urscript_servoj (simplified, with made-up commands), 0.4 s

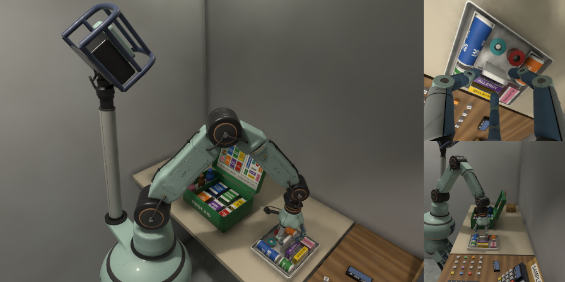R joints 39 28 105 8 41 -44, 367 -303 80, 0 1 -100, 100 1 0, 58, tips 0 -37 146, 32 19 147, -32 18 147. Torso joints 277. Base. Camera -334 -660 962, 57 64 -51, 75 -67 -1
servoj([0.6730, 0.4947, 1.8342, 0.1343, 0.7146, -0.7756])
rq_move(151)
set_thumb([0.000, -0.037, 0.146])
set_index([0.032, 0.019, 0.147])
set_middle([-0.032, 0.018, 0.147])
set_torso([0.277])
set_base([0.000, 0.000, 0.0000])

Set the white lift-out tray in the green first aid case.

servoj([0.6677, 0.5332, 1.8432, 0.1413, 0.6665, -0.7804])
rq_move(185)
set_thumb([0.000, -0.028, 0.144])
set_index([0.020, 0.012, 0.143])
set_middle([-0.020, 0.012, 0.143])
set_base([0.000, 0.000, 0.0001])
